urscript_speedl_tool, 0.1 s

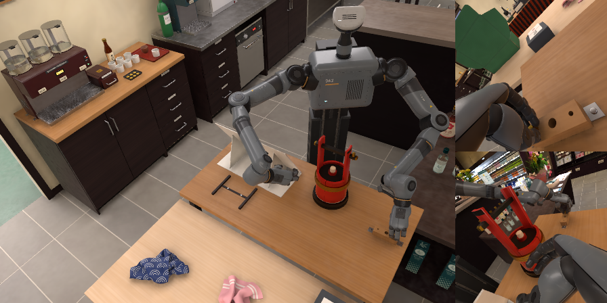R 127 1125 1059, 24 53 81, 88 24 -41, 43, tips 17 17 123, 26 76 125, 6 77 125, -13 40 67. L 540 1313 822, 14 99 -6, 41 0 91, 4, tips 17 -37 124, 24 -56 124, 6 -59 125, -13 -40 62. Base. Camera 1361, -8 68 73, 99 12 0

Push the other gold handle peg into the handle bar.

speedl(in_tool([0.000, 0.000, 0.000, 0.00, 0.00, 0.00]), a=5) # right
rq_move(141) # right
set_thumb([0.000, 0.000, 0.000]) # right
set_index([0.000, 0.000, 0.000]) # right
set_middle([0.000, 0.000, 0.000]) # right
set_ring([0.000, 0.000, 0.000]) # right
speedl(in_tool([0.000, 0.000, 0.000, 0.00, 0.00, 0.00]), a=5) # left
rq_move(255) # left
set_thumb([-0.001, -0.017, -0.008]) # left
set_index([-0.001, 0.015, -0.007]) # left
set_middle([0.000, 0.000, 0.000]) # left
set_ring([0.000, 0.000, -0.012]) # left
set_base([0.000, 0.000, 0.00])
